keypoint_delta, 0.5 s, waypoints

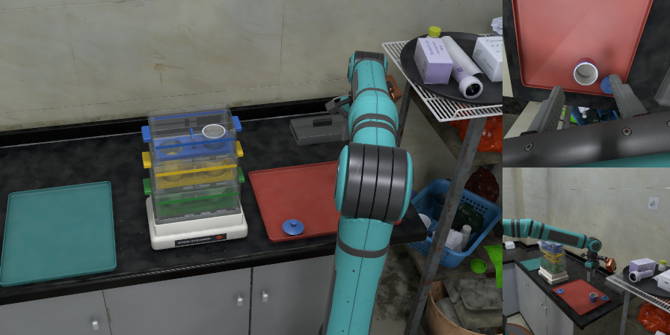R 296 996 1285, 0 100 0, -56 0 83, 61. Base. Camera 1893, 2 65 76, 100 -2 0

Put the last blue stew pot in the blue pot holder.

R527583510477500477522500521 B500500500
